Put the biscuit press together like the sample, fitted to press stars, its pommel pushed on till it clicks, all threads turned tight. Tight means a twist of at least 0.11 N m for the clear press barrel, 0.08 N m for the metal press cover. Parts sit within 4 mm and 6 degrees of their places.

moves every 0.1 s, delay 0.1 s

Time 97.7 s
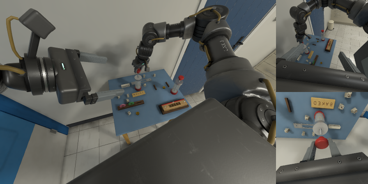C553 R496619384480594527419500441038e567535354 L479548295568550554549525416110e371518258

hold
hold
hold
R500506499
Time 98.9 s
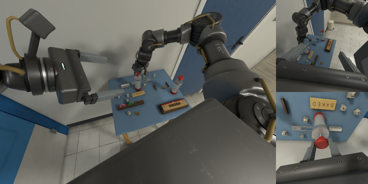C553 R495627384480594529419500441038e565540356 L479548296568550554549525416110e371518258

R500522500
R501523500
hold
hold
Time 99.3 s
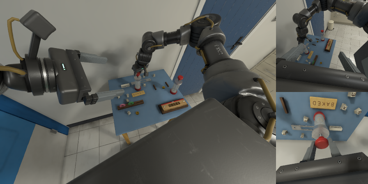C553 R495627385479593531419501441038e566541357 L479548296568549555549525416110e371519260

R500515500
R500508500
R500502500
R500496500e499492499
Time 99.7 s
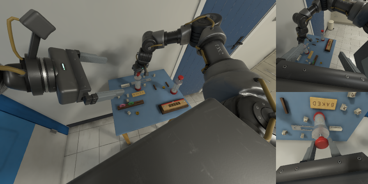C553 R495627384480594529419501441038e566540355 L479548295568550554549525416110e371518258

R500493499
R500490499
R500492499
R500496499
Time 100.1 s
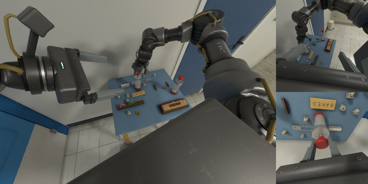C553 R496624384480594527419500441038e566537355 L479547295568550554549525416110e371518258

hold
R500499500
hold
R500499499
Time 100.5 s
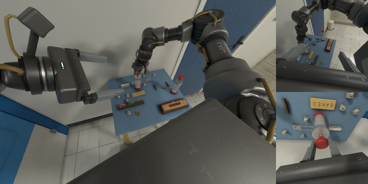C553 R495624384480594527419500441038e566537355 L479547295568550554549525416110e371518257

R500503499
R500507499
R500508500
R500506500500500500526
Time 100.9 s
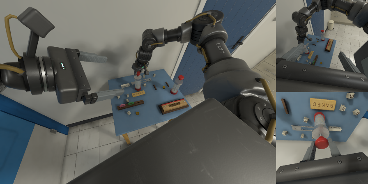C553 R495626384480594527419500441038e566539355 L479547295568550554549525416110e371518258

hold
hold
hold
hold
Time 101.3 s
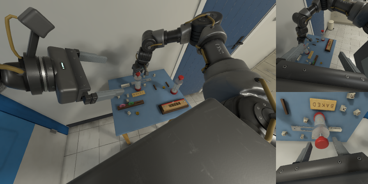C553 R495627384480594527419500441064e566539355 L479547295568550554549525416110e371518258

R500494500
R501484500
R502470496
R504460489
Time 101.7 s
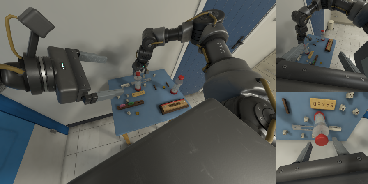C553 R496621383480594527419500441064e567536354 L479547295568550554549525416110e371518257

R508456480e512471492
R512458473
R512467476
R509478482
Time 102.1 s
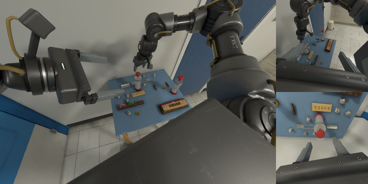C553 R500605375479594528419500441064e573526351 L479548296568550554549525416110e371518258

R505490492
R501497497
hold
R499500500
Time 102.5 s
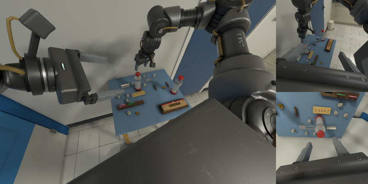C553 R501602372480594528419500441064e574524350 L479548295568550554549525416110e371518258

hold
hold
hold
hold
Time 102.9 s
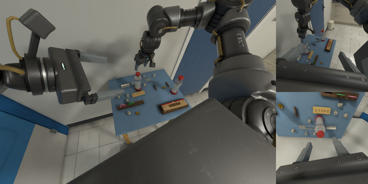C553 R501602372480594527419500441064e574524351 L479548295568550554549525416110e371518258

R500500500
hold
hold
hold
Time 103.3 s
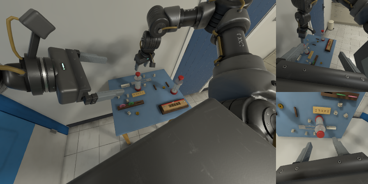C553 R501602372480594527419500441064e574524350 L479548295568550554549525416110e371518258

hold
hold
hold
hold
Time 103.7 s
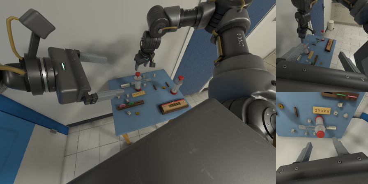C553 R501602372480594527419500441064e574524350 L479548295568550554549525416110e371518258

done
